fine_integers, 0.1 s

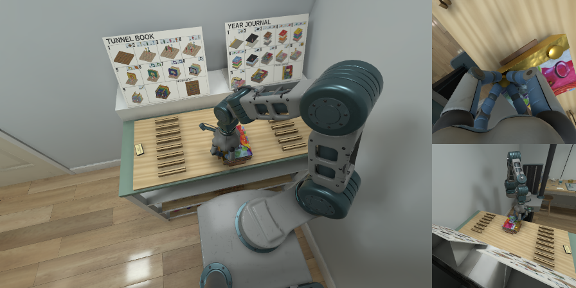R 363 49 83, 0 0 -100, 25 -97 0, 20, tips 0 -19 157, 20 0 157, 0 20 157, -19 0 158. Base. Head -10 58. Camera 8 151 737, 52 -9 -85, -17 -99 0
36257,4920,8311,31155,3991,20,1964,0,-1888,15684,1971,0,15742,0,1976,15747,-1904,0,15767,0,0,0,-1733,10135

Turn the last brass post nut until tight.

36249,4925,8405,31132,-4074,18,485,0,-1123,15329,718,0,15099,0,693,15136,-553,0,15126,-3,-1,-1,-1735,10132
